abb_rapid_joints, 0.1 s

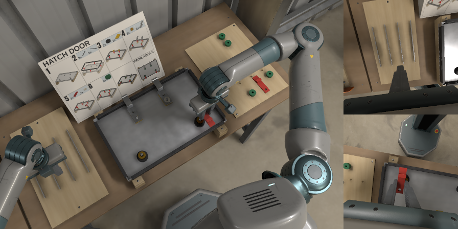R joints 92 44 -83 135 -84 95 89, 433 -177 113, 1 0 -100, -3 100 0, 23. L joints 97 64 -88 116 -84 96 -128, 519 370 137, 0 0 -100, 0 -100 0, 0. Torso joints 672. Base. Camera 138 155 1169, 31 -20 -93, -53 -85 0
T_ROB_R: MoveAbsJ [91.7,43.9,-83.3,134.8,-84.4,94.8,89.2], vmax, fine, tool0;
T_ROB_R: g_MoveTo 23.0;
T_ROB_L: MoveAbsJ [97.3,64.5,-88.0,115.8,-83.5,96.3,-128.3], vmax, fine, tool0;
T_ROB_L: g_MoveTo 0.0;
Set_torso [672.1];
Set_base [0.0,0.0,0.0];

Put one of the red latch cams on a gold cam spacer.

T_ROB_R: MoveAbsJ [90.9,41.5,-83.7,137.4,-84.8,94.2,94.8], vmax, fine, tool0;
T_ROB_R: g_MoveTo 0.7;
T_ROB_L: g_MoveTo 0.1;
Set_base [0.0,-0.1,0.0];
